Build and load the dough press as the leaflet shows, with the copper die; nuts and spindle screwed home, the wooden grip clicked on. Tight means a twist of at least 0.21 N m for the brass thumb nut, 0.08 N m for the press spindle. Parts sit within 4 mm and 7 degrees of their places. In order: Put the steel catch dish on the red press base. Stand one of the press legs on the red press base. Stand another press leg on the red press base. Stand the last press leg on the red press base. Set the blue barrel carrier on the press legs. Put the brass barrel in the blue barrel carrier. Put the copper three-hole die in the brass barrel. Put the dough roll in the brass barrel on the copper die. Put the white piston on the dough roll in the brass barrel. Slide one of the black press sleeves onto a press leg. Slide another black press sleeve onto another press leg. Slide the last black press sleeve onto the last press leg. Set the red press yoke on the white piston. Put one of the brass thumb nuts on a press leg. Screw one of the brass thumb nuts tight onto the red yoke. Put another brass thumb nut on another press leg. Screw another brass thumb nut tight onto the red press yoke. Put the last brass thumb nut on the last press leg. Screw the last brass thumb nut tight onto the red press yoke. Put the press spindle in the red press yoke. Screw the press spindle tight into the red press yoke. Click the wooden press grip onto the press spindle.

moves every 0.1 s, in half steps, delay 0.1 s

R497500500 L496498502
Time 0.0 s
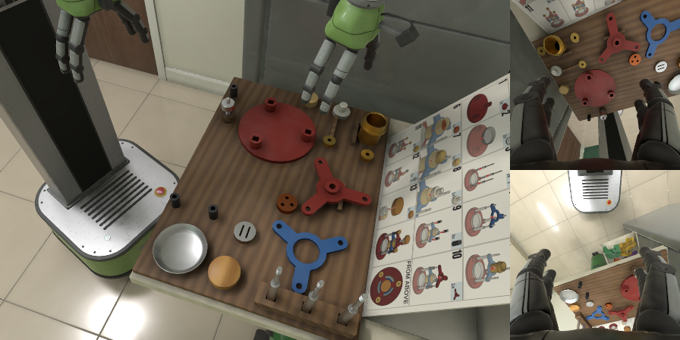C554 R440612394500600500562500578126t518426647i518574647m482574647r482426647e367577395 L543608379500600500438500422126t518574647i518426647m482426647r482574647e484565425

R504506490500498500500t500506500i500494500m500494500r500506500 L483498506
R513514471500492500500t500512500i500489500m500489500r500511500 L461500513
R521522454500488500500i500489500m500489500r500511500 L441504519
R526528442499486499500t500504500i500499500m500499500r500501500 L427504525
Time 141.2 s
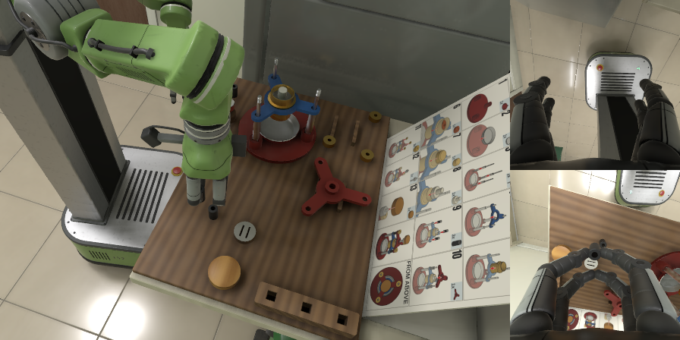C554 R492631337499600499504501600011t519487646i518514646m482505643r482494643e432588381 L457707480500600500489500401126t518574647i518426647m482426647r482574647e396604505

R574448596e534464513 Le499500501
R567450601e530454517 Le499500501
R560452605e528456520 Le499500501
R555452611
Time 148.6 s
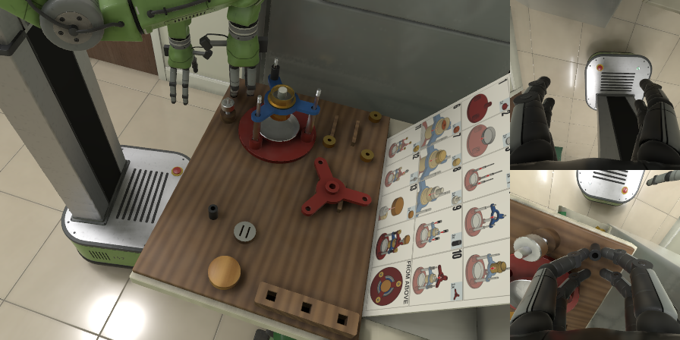C554 R501656423500600500490500600016t518484646i518516646m482515646r482485646e428596398 L457707480500600500489500401126t518574647i518426647m482426647r482574647e396605505

Rt500503499i500496499m500496499r500504499
Rt500507498i500490497m500492497r500508497
Rt500512495i500482492m500485493r500515492
R500488500t500512495i500482492r500514493
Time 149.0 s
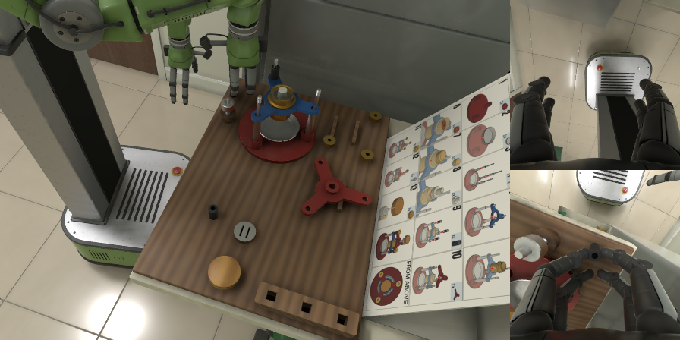C554 R501656423500600500490500600012t518486646i518514646m482508644r482492644e428596398 L457707480500600500489500401126t518574647i518426647m482426647r482574647e396605505

R500466500t500513495i500482492m500489495r500511495
R499436499
R500406497
R507386493500502500500r500511495
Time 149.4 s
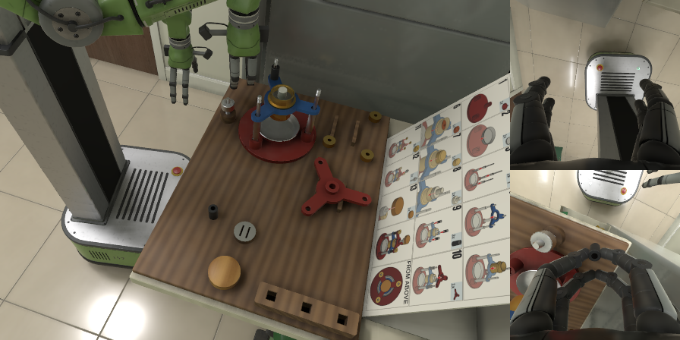C554 R501647423501600500490500600011t518487646i518514645m482506643r482494643e428594399 L457707480500600500489500401126t518574647i518426647m482426647r482574647e396605505

R519380485500506500500e530438506 Le499500501
R536388470500510503500
R552398456500514503500
R569416444499518501500
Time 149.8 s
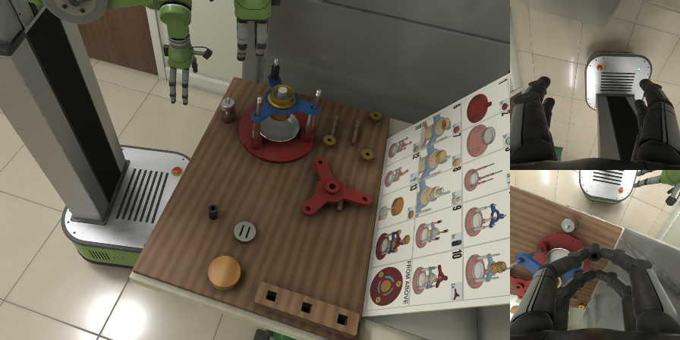C554 R506623419500600501495499600011t518487646i518514645m482506643r482494643e433583399 L457707480500600500489500401126t518574647i518426647m482426647r482574647e396605505

R581436433499522501500
R589458425500524500500
R593474420499526499500e581466483
R592492422499526499500e581472480
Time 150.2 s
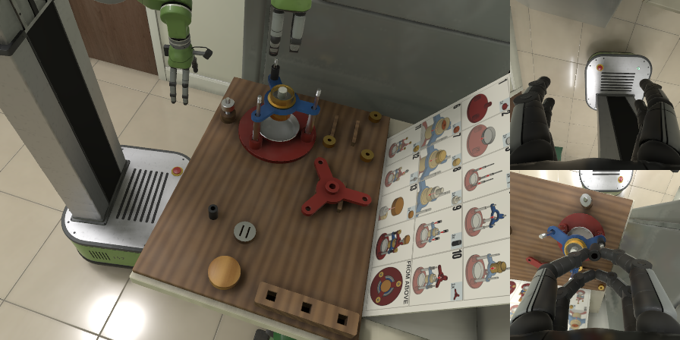C554 R523611404499600501511499599011t518487646i518514645m482506643r482494643e448573398 L457707480500600500489500401126t518574647i518426647m482426647r482574647e396605505

R586504425499526499500e577480473
R573514437500520497500
R554514454500514497500
R530512473498508496500
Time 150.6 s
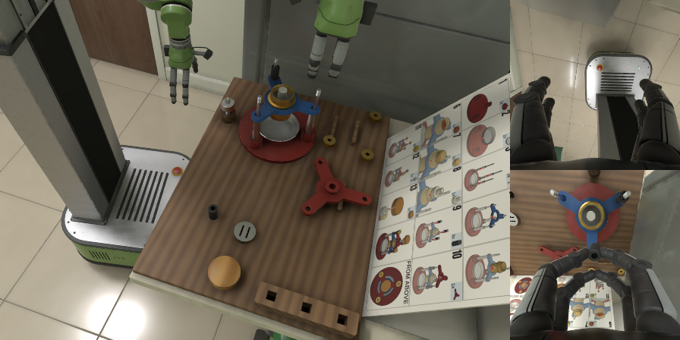C554 R540613390499600501527499596011t518487646i518514645m482506643r482494643e465568393 L457707480500600500489500401126t518574647i518426647m482426647r482574647e395605505

R510506490498504496500
hold
hold
R499500501
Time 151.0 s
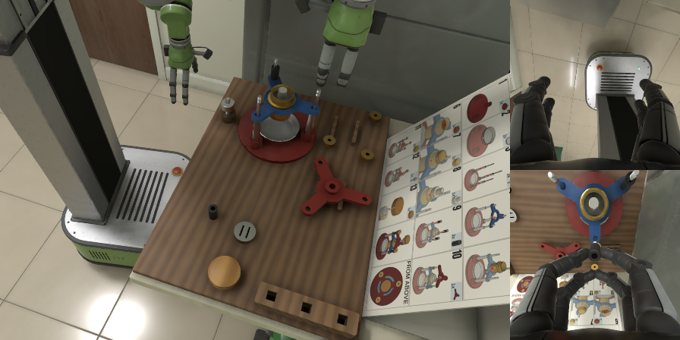C554 R543614388500600500529500596011t518487646i518514645m482506643r482494643e468568391 L457707480500600500489500401126t518574647i518426647m482426647r482574647e395605505

R500506500
R500518500
R497526500
R497526500
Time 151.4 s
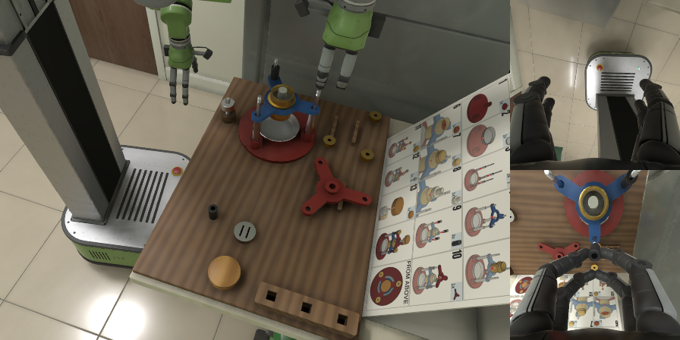C554 R543616388500600500529500596011t518487646i518514645m482506643r482494643e468569391 L457707480500600500489500401126t518574647i518426647m482426647r482574647e395605505

R497532500
R497546500
R497554500
R497548500
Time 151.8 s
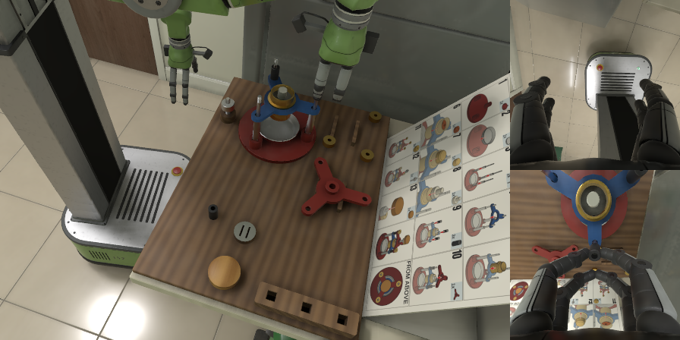C554 R543626388500600500529500596011t518487646i518514645m482506643r482494643e467575392 L457707480500600500489500401126t518574647i518426647m482426647r482574647e395605505

R497530500
R497512500i501483493
hold
hold
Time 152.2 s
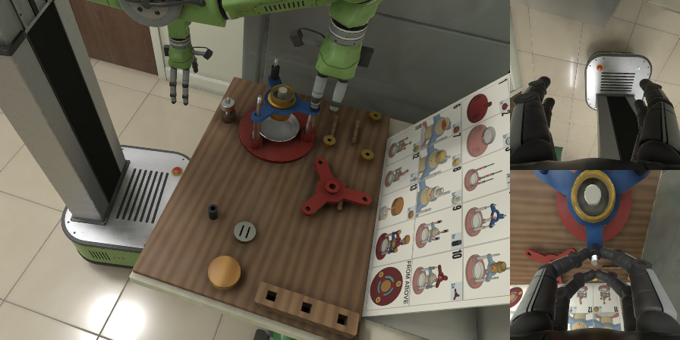C554 R543630388500600500529500596011t518487646i518514645m482506643r482494643e466577392 L457707480500600500489500401126t518574647i518426647m482426647r482574647e395605505

Rt500506498i500491497m500495498r500505498
R497498500500502500500t500499500i500499500m500499500r500501500
Ri500501500m500501500r500499500
R497498500500500500500t500498500i500501500m500502500r500498500
R500496500t500498500i500502500m500502500r500498500
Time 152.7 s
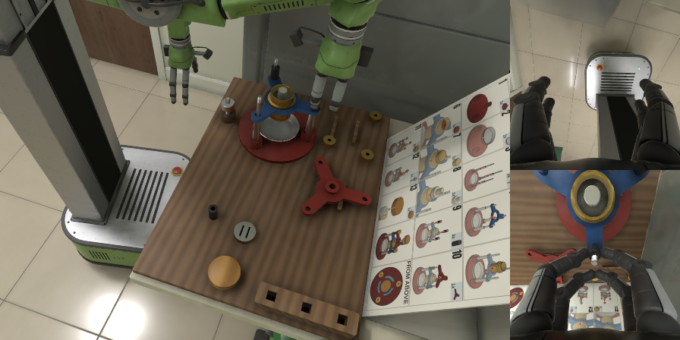C554 R543630388500600500530500595014t518485646i518515646m482507644r482493644e466577392 L457707480500600500489500401126t518574647i518426647m482426647r482574647e395605505

R499490499t500498500i500502500m500503500r500497500
R497474500t500495500i500506500m500509501r500490501
R494452497m500511502r500489502
R484424485500502500500m500510502r500490502
